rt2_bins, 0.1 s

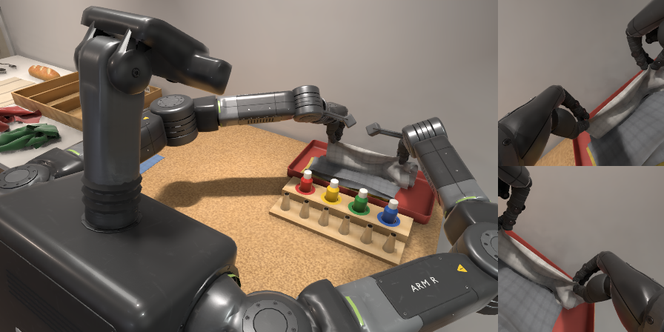R 773 -250 896, 34 4 -94, 93 13 35, 0, tips 15 37 125, 24 51 126, 7 51 126, -10 43 56, -22 42 51. L 763 -66 905, 34 -5 -94, -93 13 -35, 0, tips 15 -33 125, 23 -47 124, 7 -45 124, -10 -43 56, -22 -42 51. Base. Camera -103 -304 1380, 71 43 -56, 53 -85 3

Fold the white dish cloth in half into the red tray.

0 123 128 127 128 128 128 255 128 128 128 128 128 128 128 128 128 128 128 128 128 128 128 125 128 127 128 128 128 255 128 128 128 128 128 128 128 128 128 128 128 128 128 128 128 128 128 128
